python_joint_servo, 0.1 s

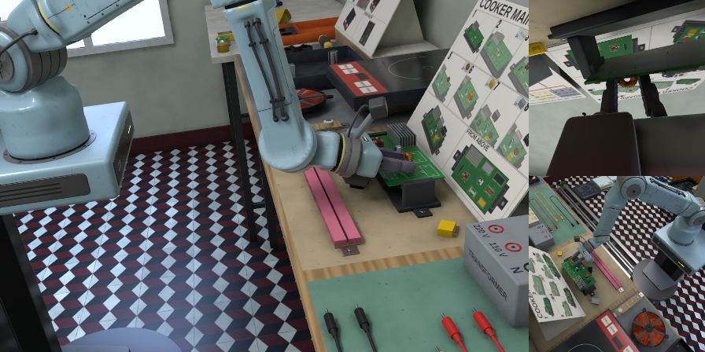R joints 27 61 -1 107 -11 -71 -153, 662 -226 66, 94 0 -33, 1 100 0, 26. Torso joints 542. Camera 383 -993 469, 6 89 -45, 99 -12 -10
arm.servo_j([0.477, 1.060, -0.020, 1.874, -0.189, -1.244, -2.665])
arm.gripper.move(0.026)
torso.move(0.542)

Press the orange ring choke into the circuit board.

arm.servo_j([0.483, 1.063, -0.017, 1.870, -0.197, -1.236, -2.668])
arm.gripper.move(0.001)
